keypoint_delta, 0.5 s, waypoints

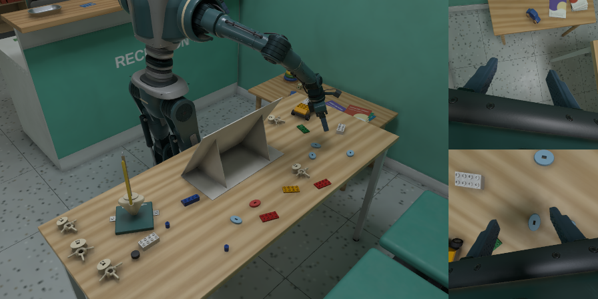R 434 890 1401, 36 93 -2, -6 0 -100, 81. L 0 638 2180, 49 85 19, 37 -1 -93, 78. Base. Camera 1006, 0 59 80, 100 0 0

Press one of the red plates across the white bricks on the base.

R478504357536499431426499472 L500500500 B500500500
